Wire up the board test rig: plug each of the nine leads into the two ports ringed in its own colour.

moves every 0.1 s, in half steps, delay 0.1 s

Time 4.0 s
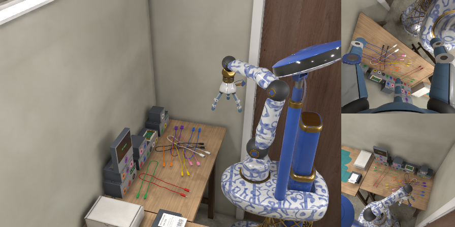C533 R570755665500600500478500402142t500418647i571541647m429541647e614698598

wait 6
R492504494503506495500t500501500i499500500m501500500
R481510487503514491500t500507500i494497500m506497500
R457522472503524484500t500512500i490494500m510494500
R437534459503530478500t500511500i490494500m510494500
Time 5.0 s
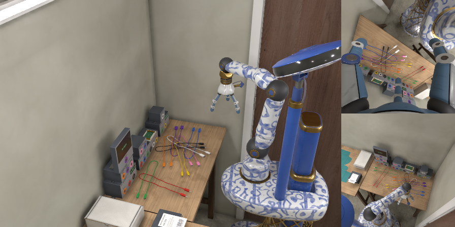C533 R567757664505600502472503404139t500422647i567539647m433539647e613697598

R419544448500530475500t500509499i491495499m509495499
R410550441495530477500t500506500i491495500m509495500
R404552436491532480500t500505500i491494500m509494500
R404552436488532481500t500505500i490494500m510494500
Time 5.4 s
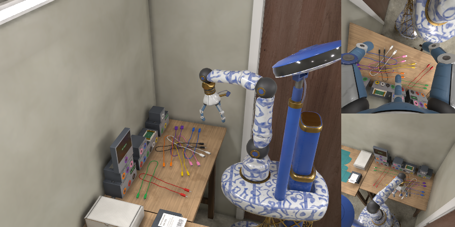C533 R550766653522597498452509413113t500434647i555532647m445532647e601696603

R405552438484530484500t500507500i490494500m510494500
R405554438481530485500t500508500i490494500m510494500
R405554438479530488500t500508500i490494500m510494500
R405552438478532490500t500508500i490494500m510494500
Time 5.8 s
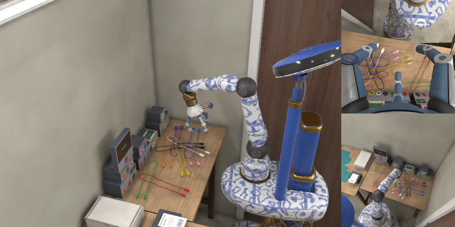C533 R530777640532593482435508424090t500442647i544525647m456525647e581699610

R405552440477530495500t500508500i490494500m510494500
R405552440477530499500t500509500i489494500m511494500
R405552440475530502500t500510500i489494500m511494500
R405552440476530503500t500512500i489494500m511494500
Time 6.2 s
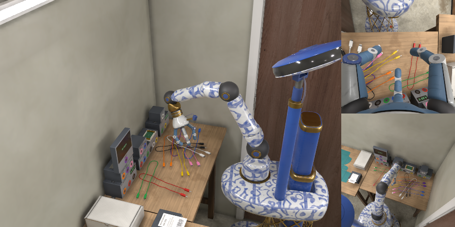C533 R510788626531587461421501439065t500452647i532518647m468518647e562706615

R405552440475530508500t500512500i489494500m511494500
R405552440476532510500t500512500i490494500m510494500
R408550441477532514500t500513500i495497500m505497500
R408550441478532515500t500512500i496497500m504498500
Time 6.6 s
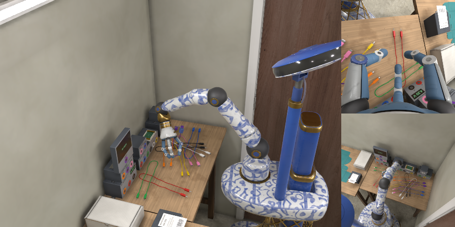C533 R491799613518580442410489457037t500467647i520511647m480511647e549715619

R408550441480532517500t500509500i498499500
R406552442483530518500t500511496i483491492m517490492
R407554439485530519500t500502500i499500500m501499500
R412556442487528519500t500505498i495497497m505497497
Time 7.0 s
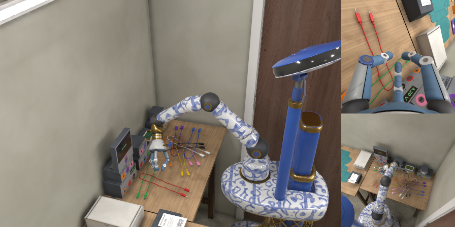C533 R471810600497572430406475479015t500480645i511507644m489507644e540723621

R423554449490520516500t500500502i507504503m493504503
R436550457495512510500
R454544466t500499501
R469536476501504504500
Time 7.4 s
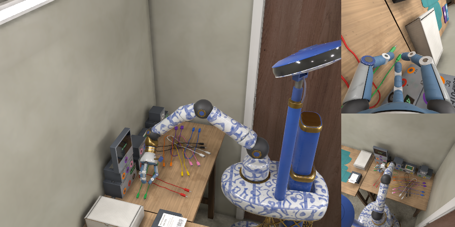C533 R456821589484567427406468491020t500481647i515509646m485509646e532732621

R481528487
R492520494
R496510499
R500504500
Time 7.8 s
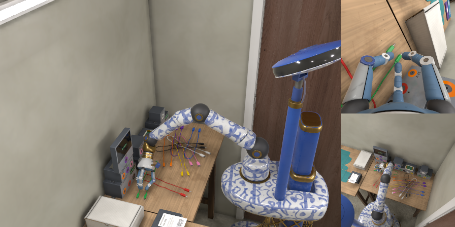C533 R452826587482567428406466492022t500481646i516510646m484509646e529738619

hold
hold
hold
R486506494500498500500
R472514490500496500500
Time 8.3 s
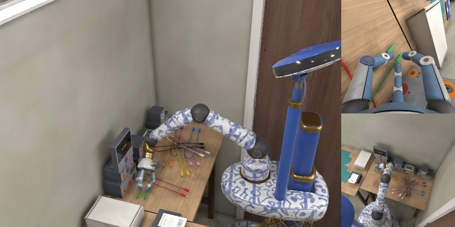C533 R452827587482567428406466492022t500481646i516510646m484509646e529738620

R466520486500496500500
R469518487501496502500
R482518489
R491520492e491518490
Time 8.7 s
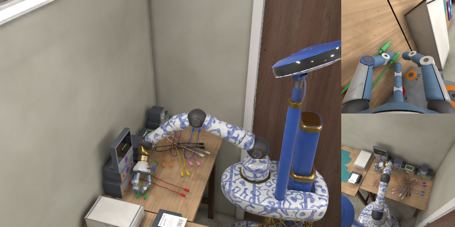C533 R446830584484567428407466489022t500481646i516510646m484509647e524745618

R499516496
R499512498
R501506502
hold
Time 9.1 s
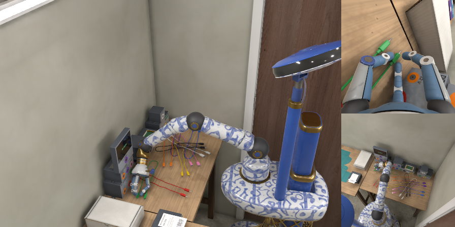C533 R445833583484567428407466489022t500481646i516510646m484510646e523748617

R500504500t500499501m498500500
hold
Rt500501501i498499500m501498500
Rt500503501i496498500m502497501
R500506500t500504501
Rt500504500i496497500m503497500
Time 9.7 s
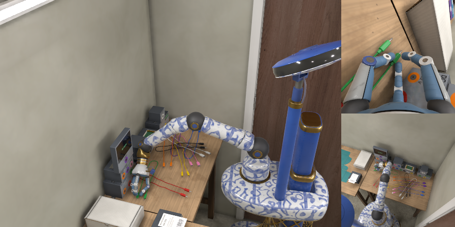C533 R445833583484567428407466489016t500485646i514509647m486509646e523748617

R500504500t500504500i496497500m504497500
Rt500499500i496497500m499499500
Ri496497500
Ri495498500
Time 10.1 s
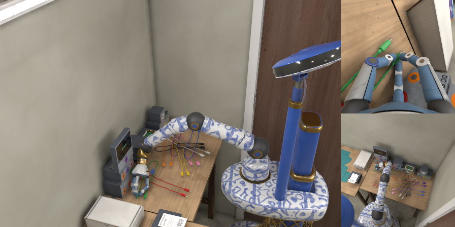C533 R445834583484567428407466489010t500487646i510506647m488509647e523748617

Ri495498500
Ri495498500
Rt500504498i494496495m506494496
Rt500510495i487492490m514490492
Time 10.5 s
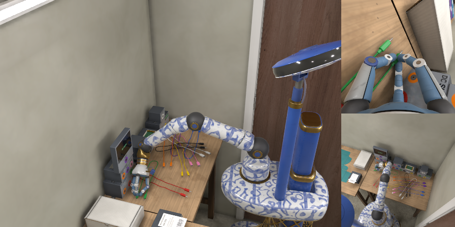C533 R445834583484567428407466489007t500487646i506504647m488509646e523748617

Rt500515492i482489485m519487487
Ri483491487m518488488
R500504500i485491489
R500506500i487492491
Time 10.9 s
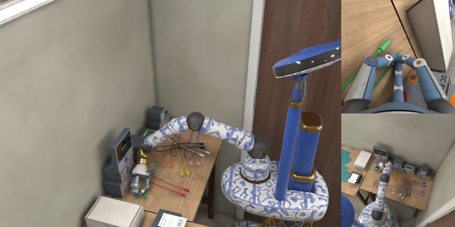C533 R445834583484567427407465489002t500488645i502502643m490508645e523748617

R500508500i488493492m514488490
Rt500512494m510489492
R500510500
hold
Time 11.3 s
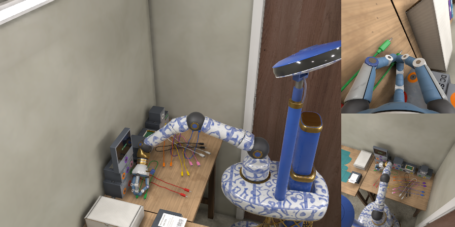C533 R445834583483567427407465489000t500489645i503500643m495509644e523748617

Rt500511494i489495493m509489493
Rt500506497i494498497m504492497
Rt500503499i498501500m499495500
R500504500
R500496500
R501486502t500505498i496500499m501494498
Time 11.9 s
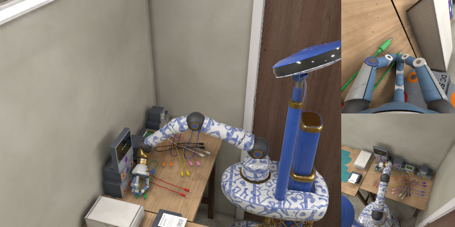C533 R445834583484567427407465489002t500488646i504500643m494509644e523748617

R502476506t500506497i495499498m503493497
R502470508t500506497i494499497m505493496
R500470506t500506497i494498497m507493496
R500474506t500507497i493497497m508492495
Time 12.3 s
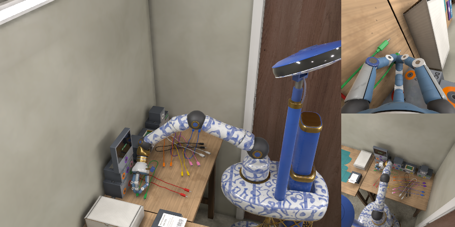C533 R445830584484567428407466489000t500489646i502500643m492508645e524746617

R501482504t500508496i492497495m509492494
R501490502t500498501i503503503m496499501
Rt500502499i500501501m501497499
Rt500508496i493497496m509492495
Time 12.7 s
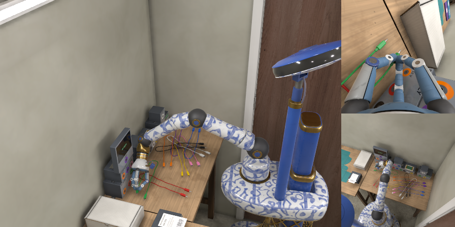C533 R445826585484567428407466489000t500489646i502500644m492507645e525744617

Rt500515492i485492489m517489489
Rt500515491i483491487m518489487
Rt500503501i501501502m501499501
Rm501500502
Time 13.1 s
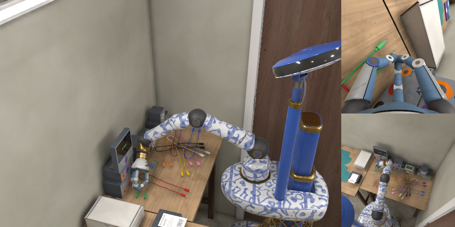C533 R445825585484567428407466489000t500490645i503501644m493504645e525744617

Rm502499502
Rt500506499m505498500
R502500499t500505498i496497498m505497497
Rt500506497i494496497m506497496
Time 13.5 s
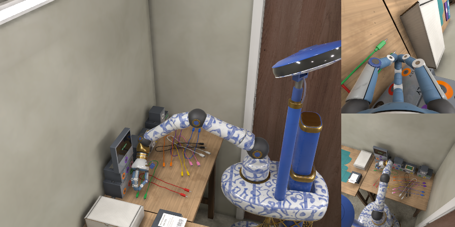C533 R445825585484567428407466489000t500491648i505503647m492505648e525744617

Rm506496496
R500498500m506497497
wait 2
Ri495497497
hold
R503500503t500504498i496498497m505497497
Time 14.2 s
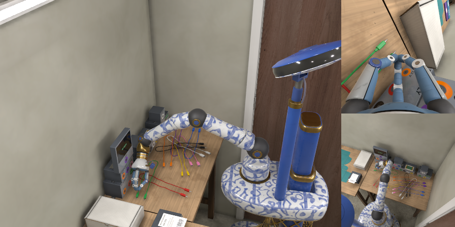C533 R445825585484567428407466489000t500492647i504503647m492504647e525743617

R513500507t500499499i501501499m501500498
R519500509t500492499i509505500m494504499
R520500510t500488499i513507500m491506499
R518500509t500490500m491505500
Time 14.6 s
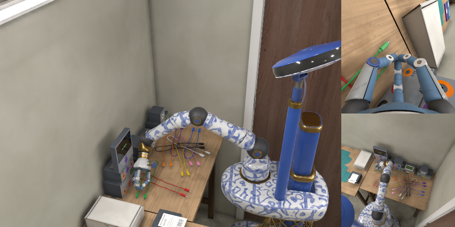C533 R448825586484567428407466489006t500488646i508505646m490505646e526742618

R513500507i507504500
hold
Rt500501500i501500500m500501500
Rt500501500
hold
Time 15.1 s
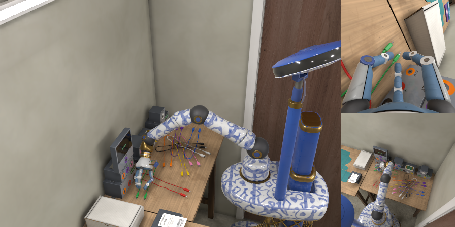C533 R450826587484567428407466489024t500480647i517510647m483510646e527740619

hold
R491508497500506500500
R481516491500510500500
R475522489500512500500
R475522489500512500500
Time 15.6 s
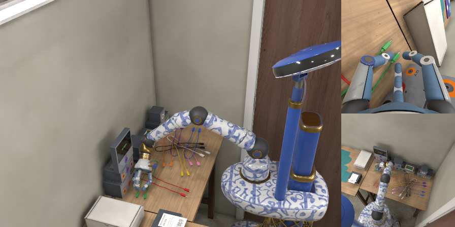C533 R447828586481567428406466493023t500481647i517510647m483510646e527741619

R484522490
R494522494
R499516496
R501512497
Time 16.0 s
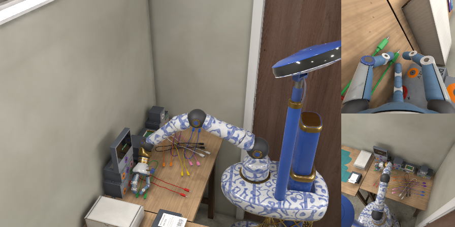C533 R444832585478567429406466497023t500481647i517510647m483510646e525744618

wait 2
Rm499499501
Rt500498501
R500504500t500501501i498499500m501498501
R500506500t500504500i496498500m503497500
R499508503497502499500t500504500m504496500
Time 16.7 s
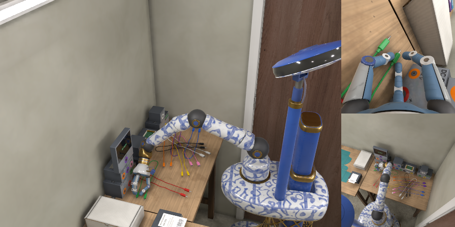C533 R445833584478567429406466497021t500483646i517510647m485510647e524745618

R498510501t500504500i496497500m504496500
Rt500503501i496497500m503496500
R500508500t500498501i496497500m498499500
Ri495498500
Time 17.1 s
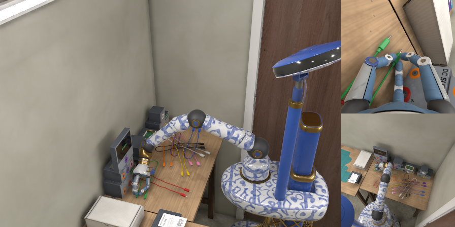C533 R445834585477566429406466498011t500488646i512507647m489509647e524746619

Ri495498500
R498510501i495498500
Ri495497499
Rt500501500i496498498m502496499
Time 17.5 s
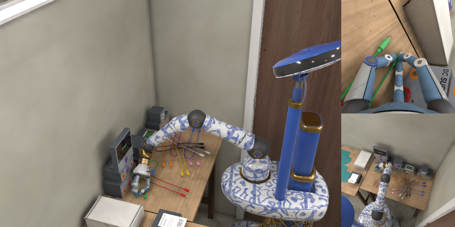C533 R445834584477566428406466498007t500488645i507504647m489509646e524746619

Rt500507497i490494492m509492494
Rt500512494i483490487m516488489
Rt500513493i481489486m517487488
R500508500502500499500i482490487
R500502500i483490488
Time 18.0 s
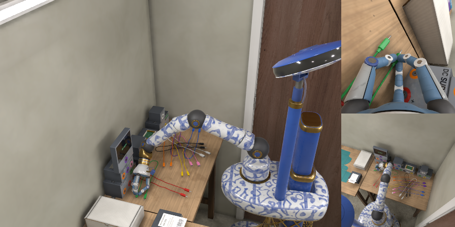C533 R444834584477566428406466498004t500489645i506503645m491508645e524746619

R501494502
R501486504
R502478506
R500472506t500509496i491496494m510490493
